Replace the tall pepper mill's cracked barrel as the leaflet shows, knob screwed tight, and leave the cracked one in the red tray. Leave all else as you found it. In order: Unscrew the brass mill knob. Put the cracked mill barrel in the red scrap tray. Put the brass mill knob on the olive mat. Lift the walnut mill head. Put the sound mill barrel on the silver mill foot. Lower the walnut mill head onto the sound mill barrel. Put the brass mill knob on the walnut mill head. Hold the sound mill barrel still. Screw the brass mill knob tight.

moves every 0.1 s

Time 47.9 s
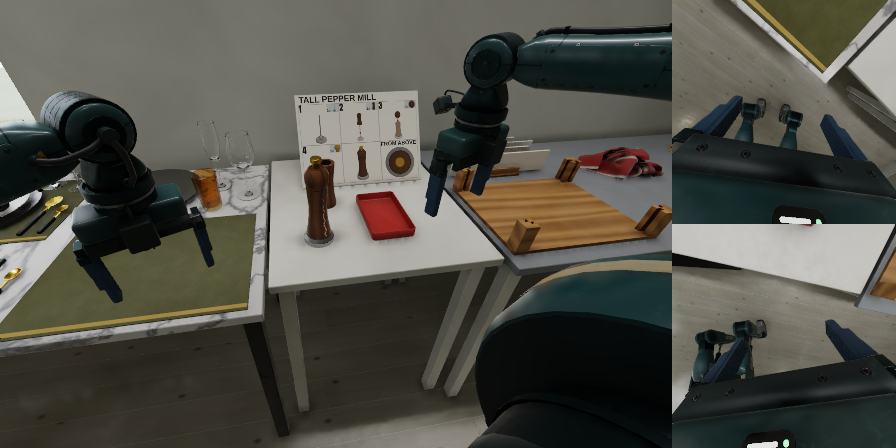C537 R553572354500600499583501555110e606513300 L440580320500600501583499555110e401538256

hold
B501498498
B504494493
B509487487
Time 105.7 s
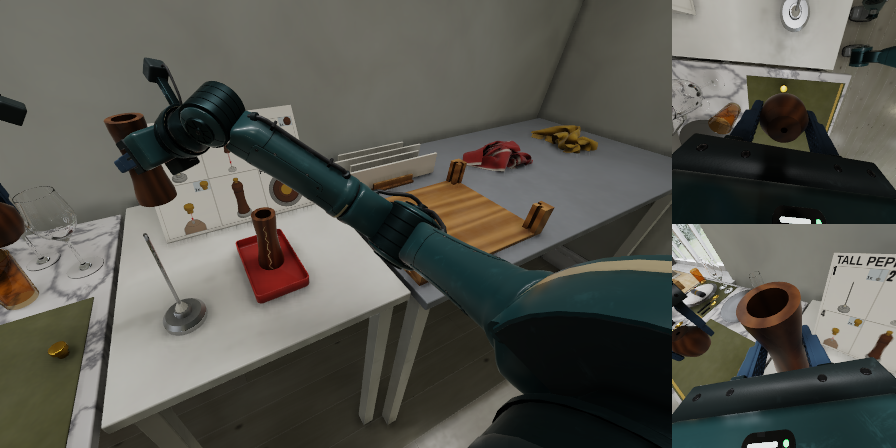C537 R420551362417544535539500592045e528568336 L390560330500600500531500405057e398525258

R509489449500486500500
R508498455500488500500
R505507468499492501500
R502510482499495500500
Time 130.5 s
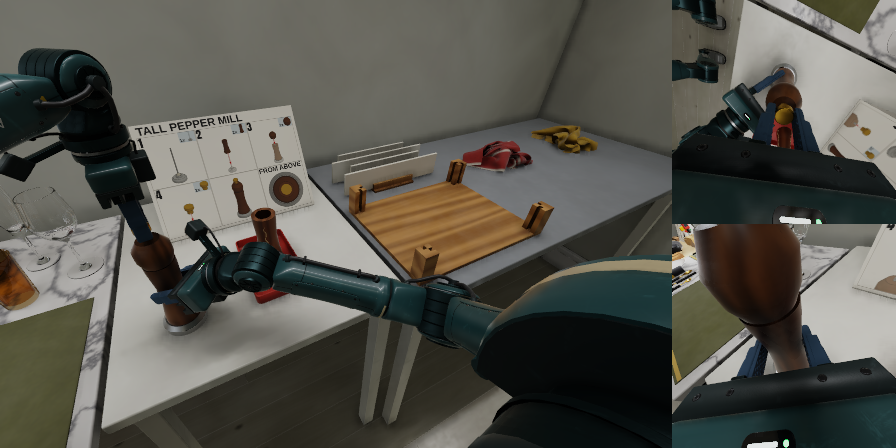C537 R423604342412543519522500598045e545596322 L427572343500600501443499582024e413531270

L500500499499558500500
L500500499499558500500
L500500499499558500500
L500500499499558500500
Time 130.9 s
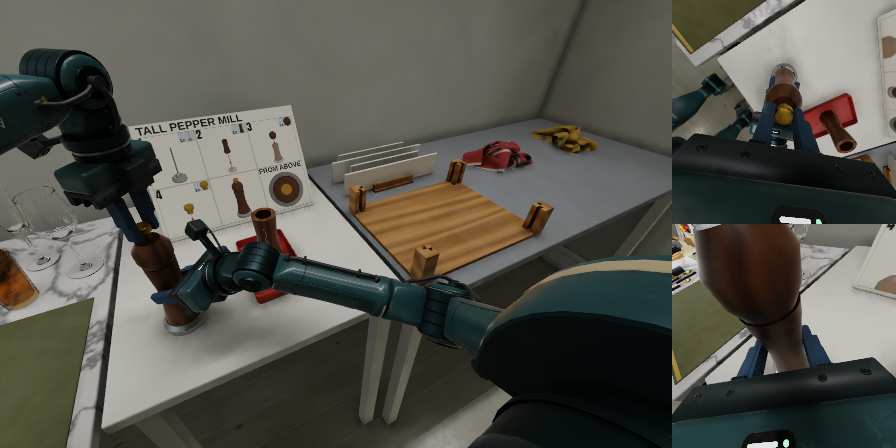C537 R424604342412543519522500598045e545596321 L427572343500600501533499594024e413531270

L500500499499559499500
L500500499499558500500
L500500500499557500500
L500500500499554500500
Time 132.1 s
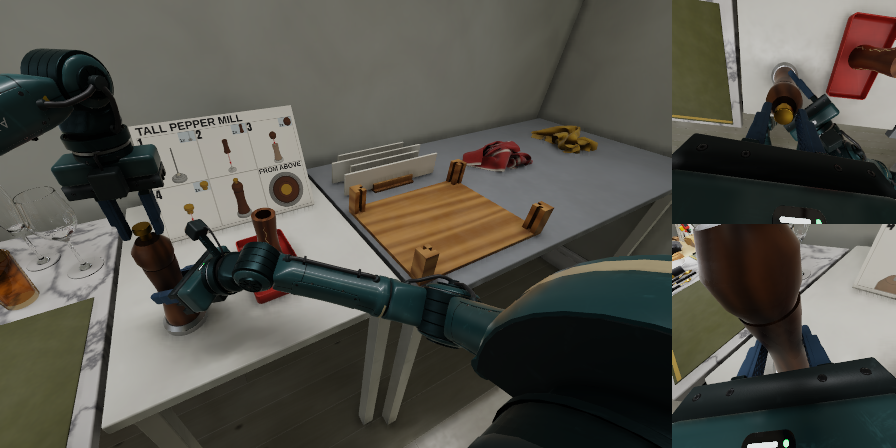C537 R424604342412543519522500598045e545596322 L427572343500600500590500544034e414531270

L500500500501444500500
L500500500501443500500
L499500500500442500500
L500500500500442500500
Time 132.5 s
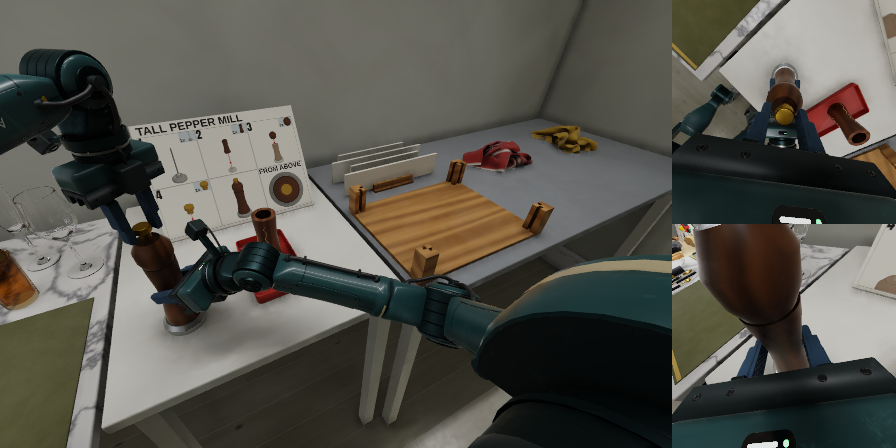C537 R424604342412543519522500598045e545596322 L427572343500600500529500596034e413530270

L500500500500442500500
L500500500500442501500
L500500500500442501500
L500500500501443501500
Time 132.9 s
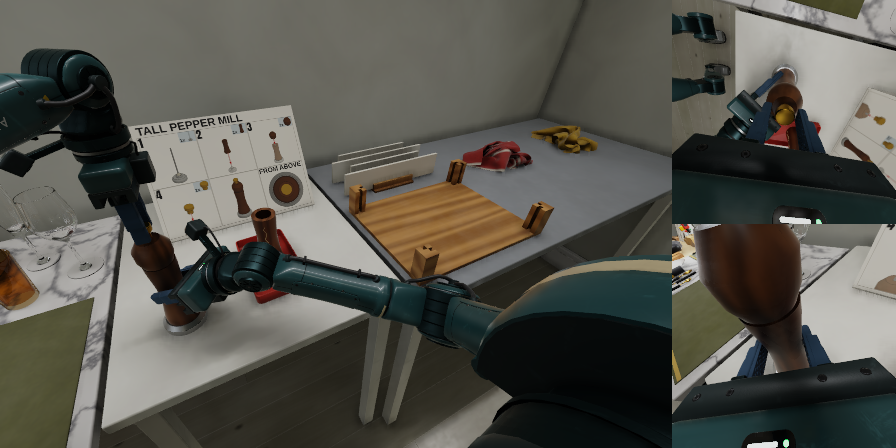C537 R424604342412543519522500598045e545596322 L427572343500600500448500586034e414530270

L499500500501442500500
L500500500500442500500
L500500500500442500500
L500500500500442501500
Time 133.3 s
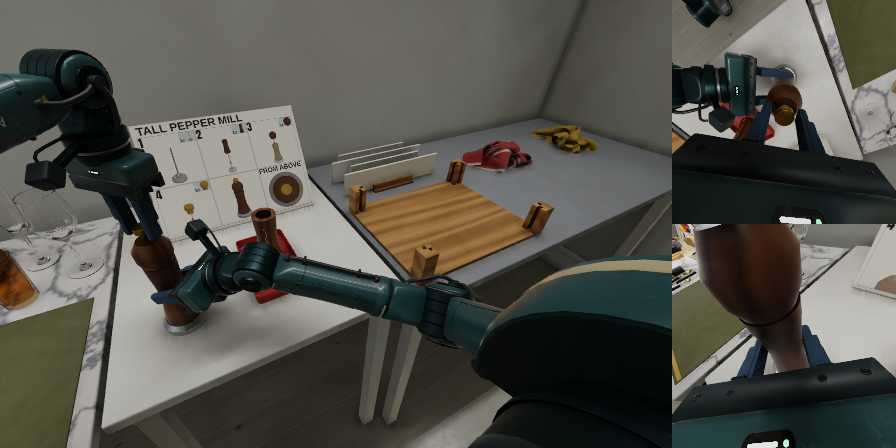C537 R424604342412543519522500598045e545596322 L427572343500600500404500529034e413530270

L500500500500443501500e500504499
L500500500500443500500
L500501500500443500500
L500500500500442501500
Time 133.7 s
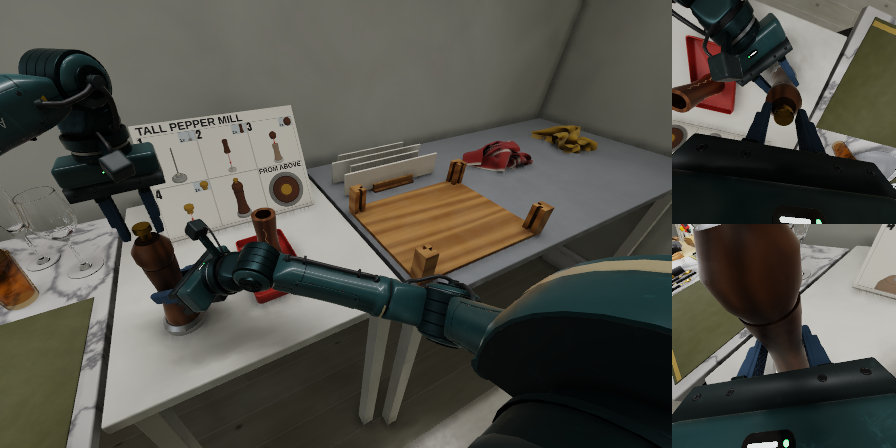C537 R424604342412543519522500598045e545596322 L427572343500600500414500449034e413531270

L500500500500442501500
L500500500500442501500
L500500500500442500500
L500500500501443500500
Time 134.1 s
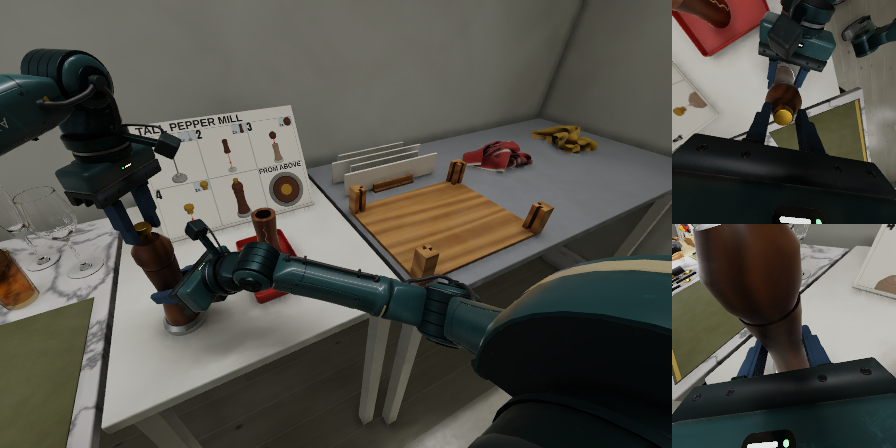C537 R424604342412543519522500598045e545596322 L427572343500600500481500402034e414531271

L500500500501443501500
L500500500500442501500
L500500500500442500500
L500500500500446500500
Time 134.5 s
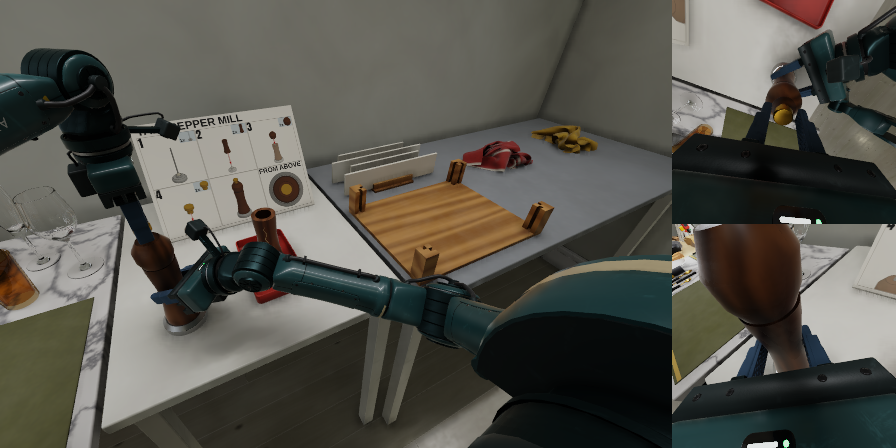C537 R424604342412543519522500598045e545596322 L427572343500600500567500426034e413530270

L500500500500465500500
hold
hold
hold
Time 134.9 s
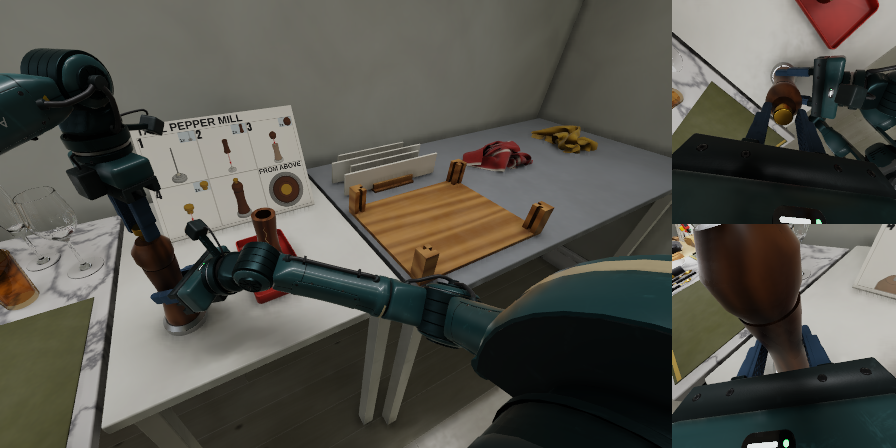C537 R423604342412543519522500598045e545596322 L427572343500600500587500450034e414530270

L500500500500514500466
L500500500500529500500
L500500500500543500500
L500501499500553499500
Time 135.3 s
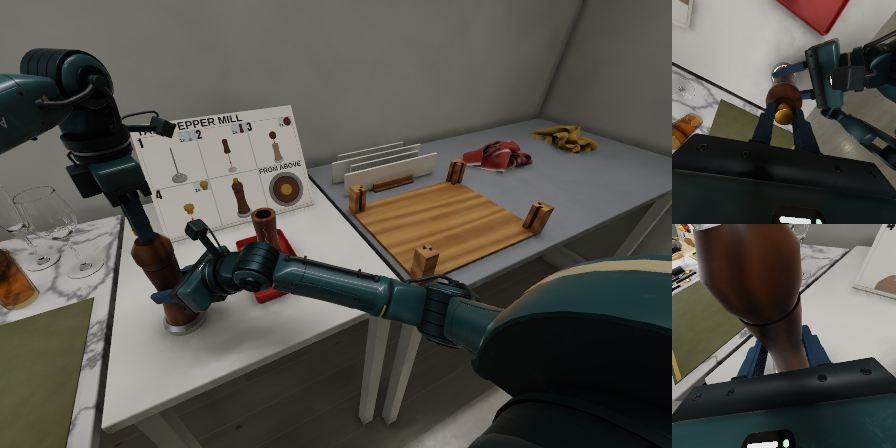C537 R424604342412543519522500598045e545596322 L427572343500600500563500423024e413530270

L500501499500558499500
L500501500499558500500
L501501500499558500500
L501501499499558500500
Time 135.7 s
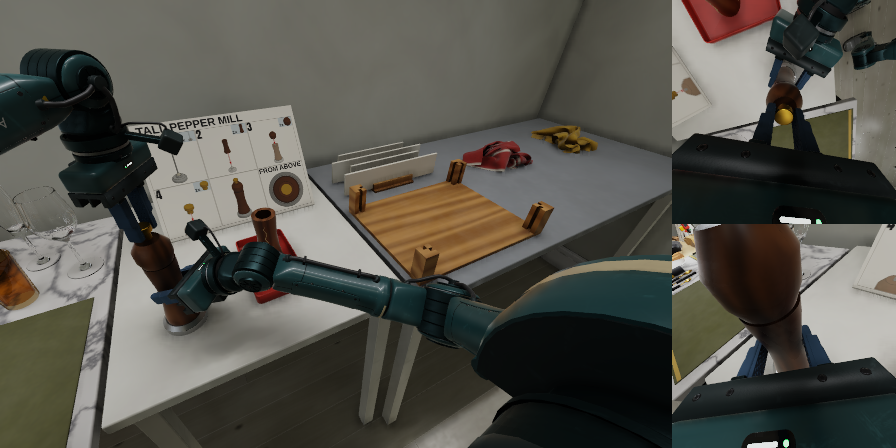C537 R424604342412543519522500598045e545596322 L427572343500600500485500401024e413530270

L500501499499558499500
L500501499499558499500
L500501499499558500500
L501501499499558500500
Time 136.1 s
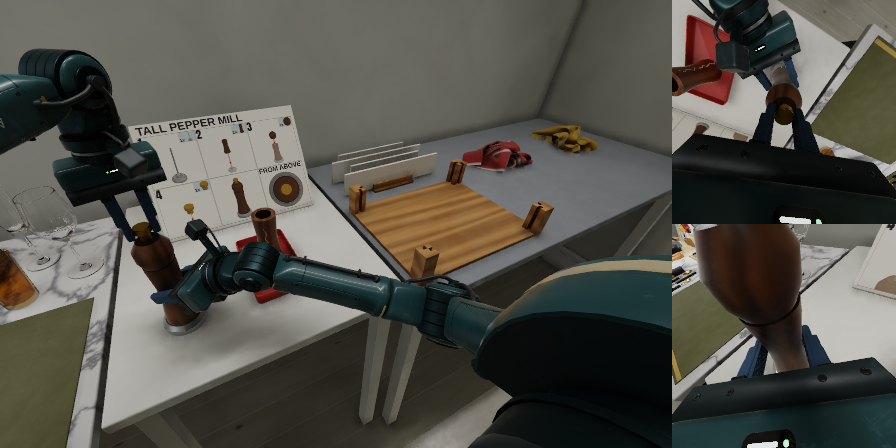C537 R423604342412543519522500598045e545596322 L427572343500600501417500444024e413531270

L500501500499558500500
L500501500499558500500
L500501499500558499500
L500501499500558499500
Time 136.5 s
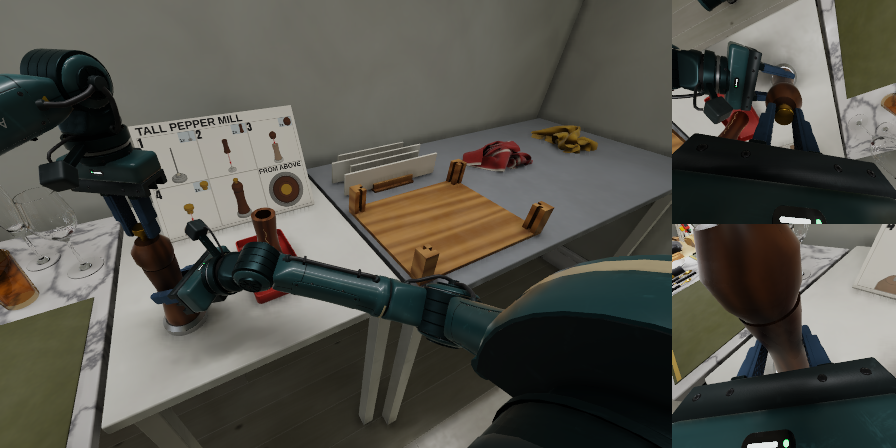C537 R424604342412543519522500598045e545596322 L427572343500600500403500524024e413531270

L500501499499559499500
L501501500499559500500
L500501499499558499500
L500501499499557499500
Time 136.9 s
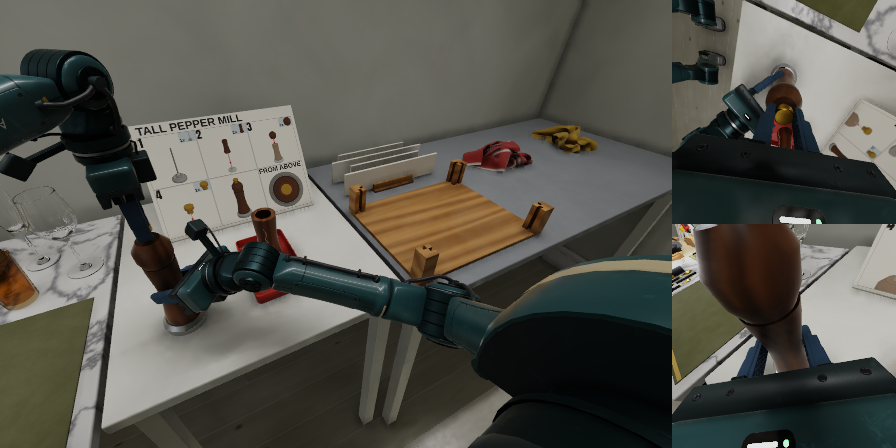C537 R423604342412543519522500598045e545596322 L427572343499600501445499583024e413531270

L500500499499557499500
L500501499499558500500
L500501499499558500500
L500501499499558500500
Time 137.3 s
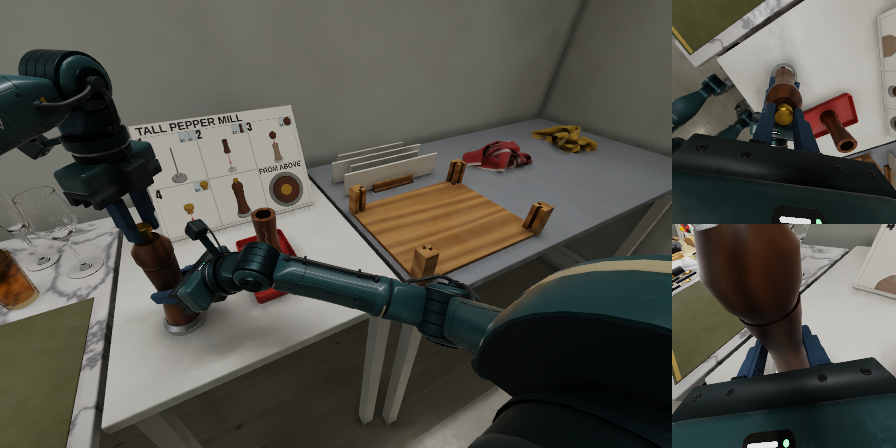C537 R424604342412543519522500598045e545596322 L427572343500600501534499594024e413531270

L500501499499558500500
L500500499499558500500
L500500500499558500500
L500501500499553500500
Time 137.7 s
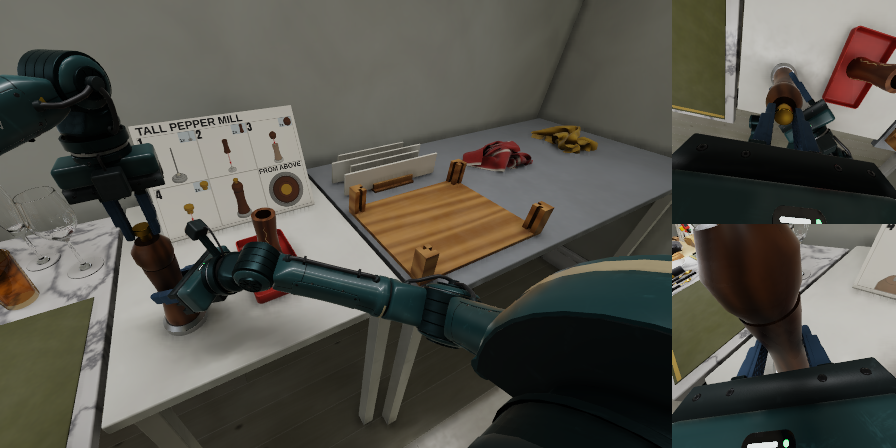C537 R424604342412543519522500598045e545596322 L427572343500600501593499538024e413531270

L500500500499534500500
L500500499499514500500
hold
hold
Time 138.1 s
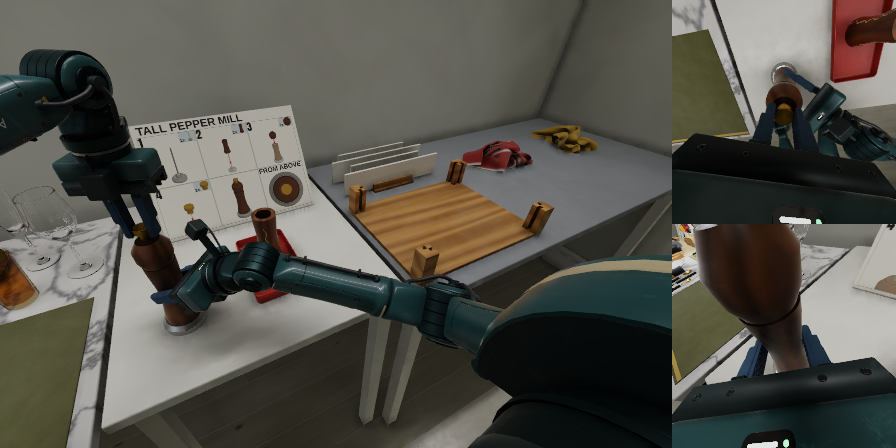C537 R424604342412543519522500598045e545596322 L427572343500600500600500508024e413531270

L500500500500486500510
L500500500500471501500
L500500500500456501500
L500500500500448500500
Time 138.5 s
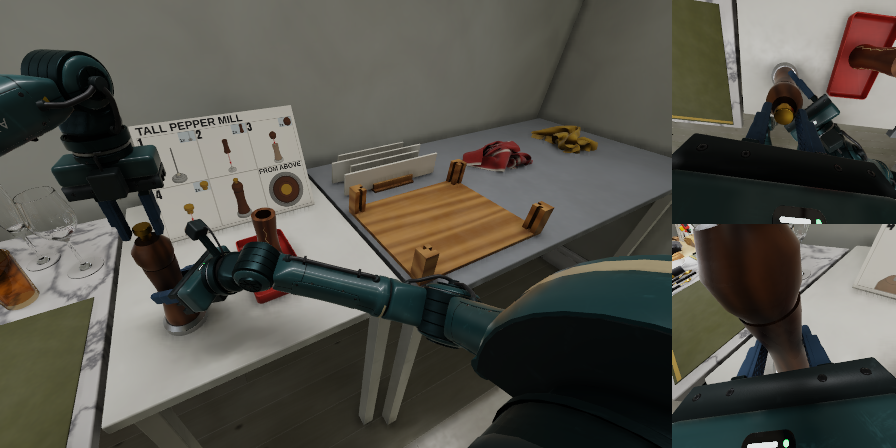C537 R424604342412543519522500598045e545596322 L427572343500600500590500544034e413531270

L500500500501443500500
L500500500501442500500
L500500500500443500500
L500500500500442500500
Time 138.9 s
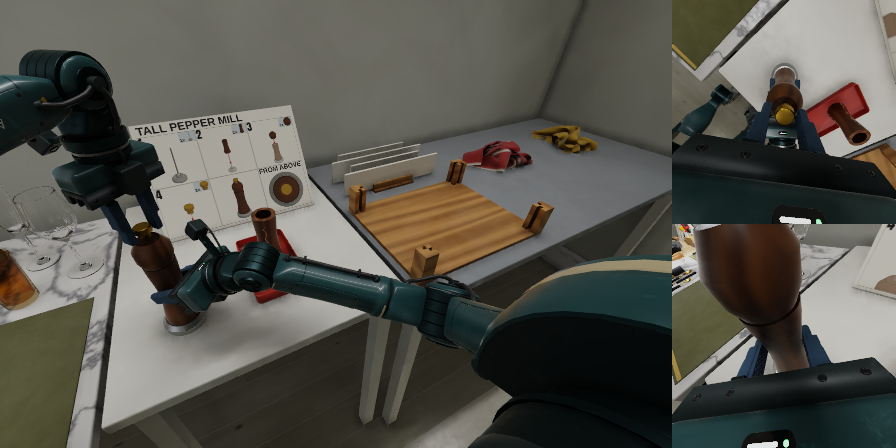C537 R424604342412543519522500598045e545596322 L427572343500600500539500592034e413531270

L500500500500442501500
L500500500500442501500
L500500500500442500500
L500500500500442500500
